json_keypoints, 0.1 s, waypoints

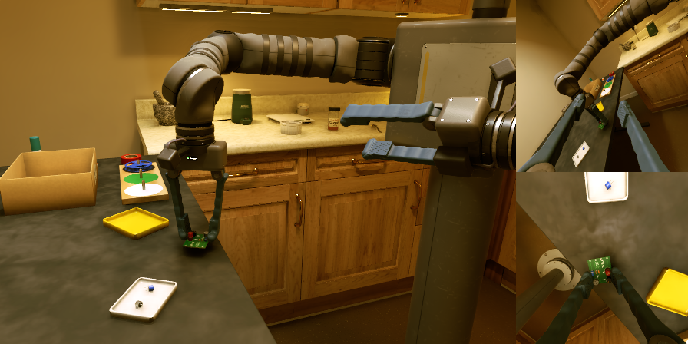R 572 -241 34, 0 0 -100, 63 -77 0, 33. L 448 0 232, -2 -99 -11, -68 9 -72, 60. Camera 940 292 345, -66 -69 -30, -72 69 1
{"right": {"points": [571.9, -241.4, 154.2, 555.5, -220.4, 34.2, 589.1, -261.6, 34.2]}, "left": {"points": [450.2, 119.3, 244.7, 420.9, 3.7, 202.4, 475.9, -3.6, 260.6]}}

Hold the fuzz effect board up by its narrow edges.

{"right": {"points": [572.1, -241.5, 164.1, 557.8, -223.3, 44.2, 586.6, -258.6, 44.1]}, "left": {"points": [456.0, 113.7, 244.9, 426.5, -1.8, 202.5, 481.7, -9.2, 260.6]}}
